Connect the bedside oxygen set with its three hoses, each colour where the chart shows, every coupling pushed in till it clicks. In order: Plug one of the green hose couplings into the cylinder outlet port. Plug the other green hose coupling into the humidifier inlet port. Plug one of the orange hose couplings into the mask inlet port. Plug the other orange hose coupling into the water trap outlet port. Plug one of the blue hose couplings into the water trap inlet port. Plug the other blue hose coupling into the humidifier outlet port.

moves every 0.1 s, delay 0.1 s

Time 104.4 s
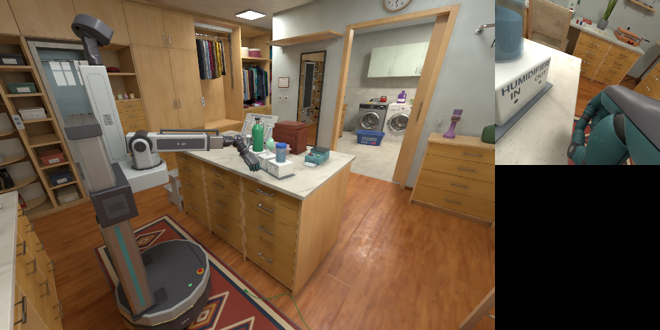C523 R517636546525596516553500415000t518543603i521552602m506534582r492530575l483532566e463588551

R490491476502500504500t499486502i497515503m500502504r500501503
R486489467505500508500t499485501i497516503m500501503
R484489463506501511500t500489500m500501503l500501502
R485489463507501513500l500501503
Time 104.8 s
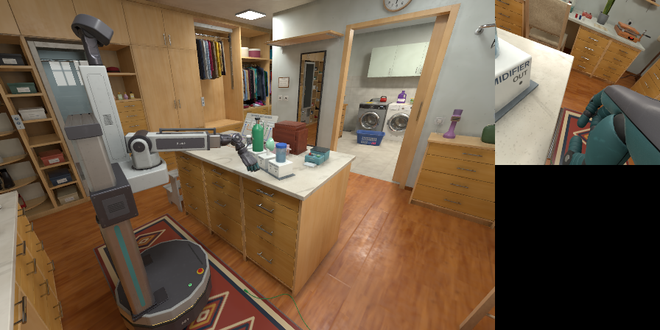C523 R511632534517596521552509415007t517529604i518567605m506536586r492531578l482532568e460581538

R485491464509501515500
R485492464509501516500
R485493463508501516500l500500501
R485495462508501515500t500501500
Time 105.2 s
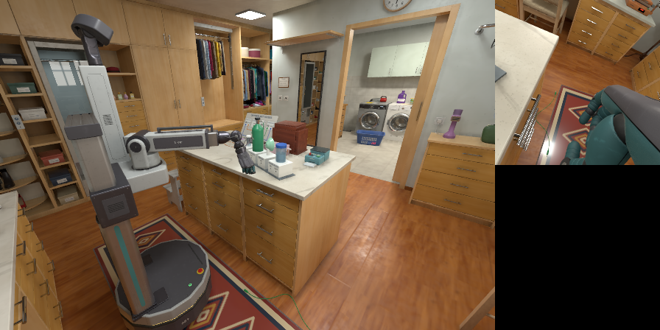C523 R502627519497594534547531417012t517526604i517570605m506536587r491531579l482533570e463574520

R485497464507500512500
R486498466505500509500
R489499474502500506500
R494501484
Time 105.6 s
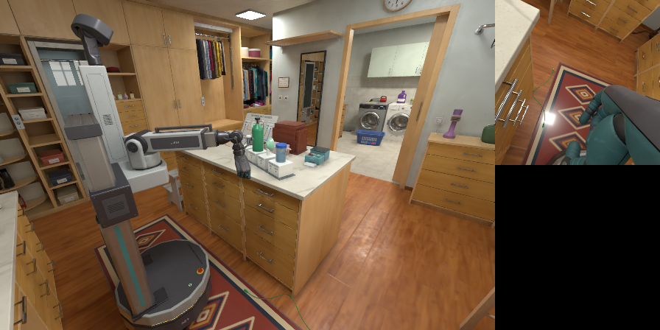C523 R494625504484589543540546421011t517527604i517570605m506536587r491531579l482532570e463571505

R497502492
hold
hold
hold
